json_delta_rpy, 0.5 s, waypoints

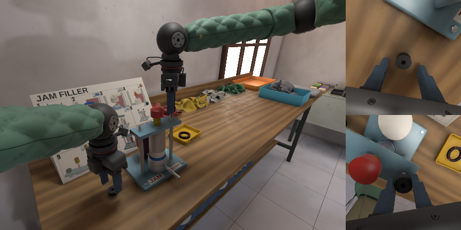R 728 -41 225, -1 0 -100, 66 -75 0, 28. L 726 191 44, 0 0 -100, -97 -26 0, 50. Base. Camera 330 309 443, 68 -61 -42, -66 -75 2

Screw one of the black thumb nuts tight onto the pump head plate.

{"right": {"position": {"x": 2.0, "y": -0.4, "z": -5.7}, "grip": 0.00}, "left": {"position": {"x": 0.0, "y": -0.2, "z": 0.1}, "rotation": {"roll": 0.1, "pitch": 0.0, "yaw": 0.0}}}
